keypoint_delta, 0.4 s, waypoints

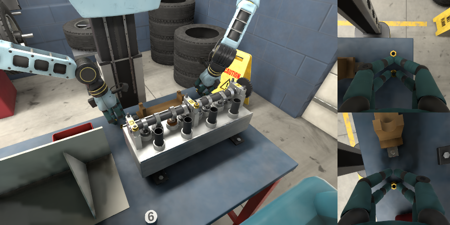R -193 488 522, 26 96 9, 32 0 -95, 1, tips 19 -10 129, 19 8 128, -19 13 131, -19 -12 131. L 152 487 699, -18 92 35, 88 0 47, 0, tips 19 7 129, 19 -6 128, -19 -12 130, -19 12 130. Base. Camera 509, 0 66 75, 100 0 0

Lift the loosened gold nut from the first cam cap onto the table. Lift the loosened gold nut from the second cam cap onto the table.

R500501500502499495499499504t500501500i500499500m500493497r500507497 L500502500504499503496499498t500503501i500495501m500503499r500497499 B500500500
